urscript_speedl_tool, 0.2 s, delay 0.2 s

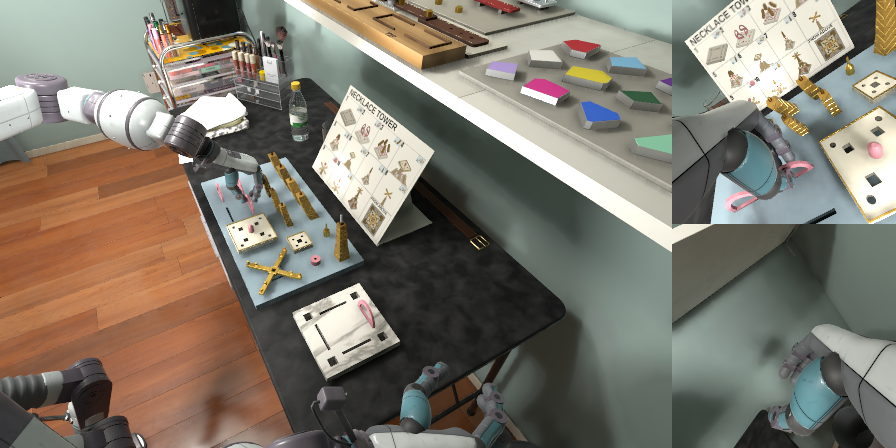R 165 543 235, 51 30 81, 85 0 -53, 45, tips 21 26 153, 30 91 154, 6 91 154. L -273 745 894, 0 100 0, -89 0 -46, 10, tips 22 -43 153, 34 -72 155, 9 -73 155. Base. Camera 1540, -1 70 72, 100 2 0

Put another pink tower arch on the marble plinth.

speedl(in_tool([0.000, 0.000, 0.000, 0.00, 0.00, 0.00]), a=5) # right
rq_move(159) # right
set_thumb([0.000, 0.000, 0.000]) # right
set_index([0.000, 0.000, 0.000]) # right
set_middle([0.000, 0.000, 0.000]) # right
speedl(in_tool([0.000, 0.000, 0.000, 0.00, 0.00, 0.00]), a=5) # left
rq_move(255) # left
set_thumb([-0.005, 0.013, 0.001]) # left
set_index([0.001, -0.012, 0.002]) # left
set_middle([0.000, 0.014, 0.000]) # left
set_base([0.000, 0.000, 0.00])
